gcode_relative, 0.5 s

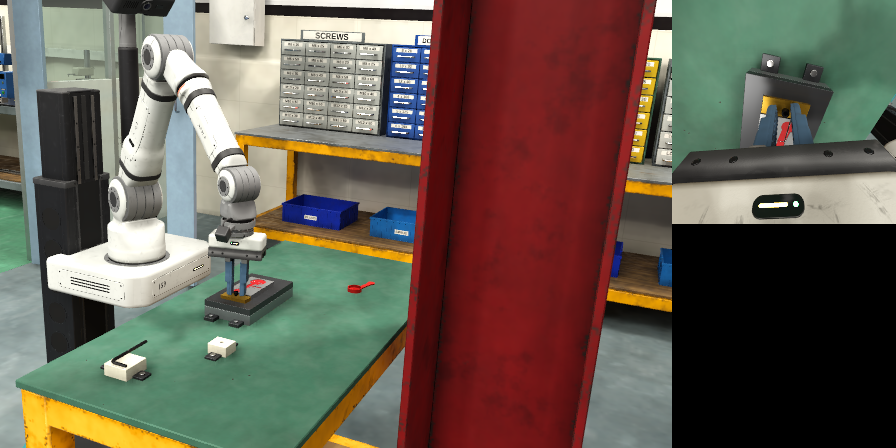R 489 -201 60, -1 0 -100, -95 -30 1, 16. Base. Camera 1186 -1329 573, -38 89 -27, 91 40 5

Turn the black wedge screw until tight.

G91 G1 X0.2 Y0.0 Z0.7 A-0.3 B-0.1 C0.3 S0.0
